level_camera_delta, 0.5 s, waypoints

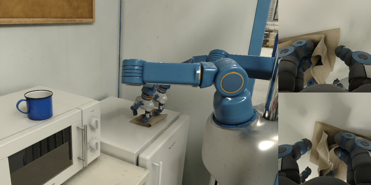R 101 526 1347, -34 93 12, 85 36 -38, 41, tips 0 -35 113, 16 27 116, -13 30 115. L 32 528 1241, -22 95 23, -82 -31 48, 38, tips 0 31 116, 15 -29 118, -15 -29 118. Camera 1426, 1 31 95, 100 -5 0

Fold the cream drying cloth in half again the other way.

R483494512504506511510t500497502i500509501m497506503 L479494512504500507512t500506499i500494499m500494500
